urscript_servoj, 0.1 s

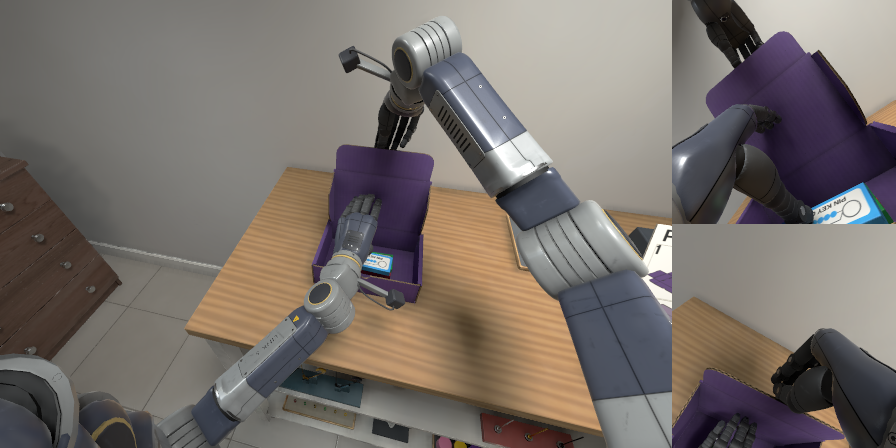R joints -4 91 -51 47 42 -84 45, 674 40 271, 2 17 -99, 100 -2 2, 0, tips 14 40 123, 21 49 125, 4 50 124, -13 51 122, -28 53 109. L joints 26 16 -61 99 -50 -36 60, 590 40 105, 79 -9 -61, -61 7 -79, 96, tips 15 16 121, 21 -112 121, 4 -112 122, -12 -113 118, -27 -107 100. Torso joints 531. Base. Head 12 44. Camera 114 17 576, 70 15 -70, 21 -98 0
servoj([-0.0712, 1.5844, -0.8981, 0.8283, 0.7302, -1.4680, 0.7848]) # right
rq_move(255) # right
set_thumb([0.014, 0.040, 0.123]) # right
set_index([0.021, 0.049, 0.125]) # right
set_middle([0.004, 0.050, 0.124]) # right
set_ring([-0.013, 0.051, 0.122]) # right
set_little([-0.028, 0.053, 0.109]) # right
servoj([0.4560, 0.2819, -1.0664, 1.7262, -0.8728, -0.6242, 1.0495]) # left
rq_move(0) # left
set_thumb([0.015, 0.016, 0.121]) # left
set_index([0.021, -0.112, 0.121]) # left
set_middle([0.004, -0.112, 0.122]) # left
set_ring([-0.012, -0.113, 0.118]) # left
set_little([-0.027, -0.107, 0.100]) # left
set_torso([0.531])
set_base([0.000, 0.000, 0.0000])
set_head([0.2088, 0.7664])

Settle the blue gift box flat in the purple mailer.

servoj([-0.0751, 1.5850, -0.8981, 0.8148, 0.7309, -1.4613, 0.7790]) # right
set_thumb([0.014, 0.044, 0.123]) # right
set_index([0.021, 0.050, 0.125]) # right
set_middle([0.004, 0.049, 0.125]) # right
servoj([0.4532, 0.2687, -1.0581, 1.6931, -0.9132, -0.5984, 1.0890]) # left
set_thumb([0.015, 0.019, 0.120]) # left
set_middle([0.004, -0.113, 0.122]) # left
set_little([-0.028, -0.111, 0.097]) # left
set_base([0.000, 0.000, -0.0001])
